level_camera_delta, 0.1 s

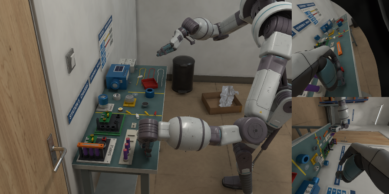R 76 734 1698, -85 53 3, -10 -10 -99, 12, tips 21 35 153, 23 81 154, 9 54 92. L -7 995 1115, 0 100 0, 26 0 -97, 3, tips 24 -40 133, 27 -72 136, 9 -54 83. Base. Camera 1807, 0 52 85, 100 1 0

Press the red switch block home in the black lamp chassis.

R500500500500500500499t500500500i500500500m500500500 L500496500500500500498t501492497i502508496m500500497 B500500500
